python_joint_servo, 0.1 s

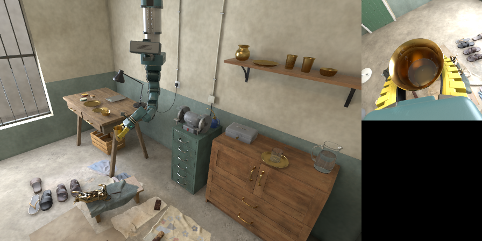R joints -4 -13 57 58 -45 -72 -121, 498 -166 1000, 49 -64 -59, -79 -61 -1, 57. Torso joints 353. Base. Camera 1715 370 1781, -89 -6 -46, -9 100 4
arm.servo_j([-0.063, -0.224, 0.994, 1.009, -0.780, -1.249, -2.108])
arm.gripper.move(0.057)
torso.move(0.353)
base.move(0.000, 0.000, 0.000)

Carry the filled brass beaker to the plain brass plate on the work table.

arm.servo_j([-0.065, -0.223, 0.995, 1.009, -0.783, -1.250, -2.107])
arm.gripper.move(0.048)
base.move(-0.035, -0.043, -0.128)
